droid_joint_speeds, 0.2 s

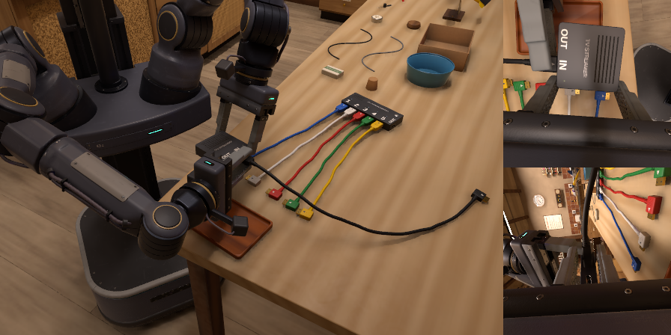R joints -2 83 33 44 29 86 -18, 520 156 108, -53 84 -8, 4 -7 -100, 24. L joints 24 21 31 107 -15 46 -56, 458 165 108, 16 -35 -92, -93 -38 -1, 74. Torso joints 435. Camera 1076 -88 616, -68 32 -66, 43 90 -1

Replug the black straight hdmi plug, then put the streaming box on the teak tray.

[0.00, 0.00, 0.00, -0.01, 0.00, 0.01, 0.00, 0.77, 0.00, 0.00, 0.00, 0.00, 0.00, 0.00, 0.00, 0.50, 0.000]
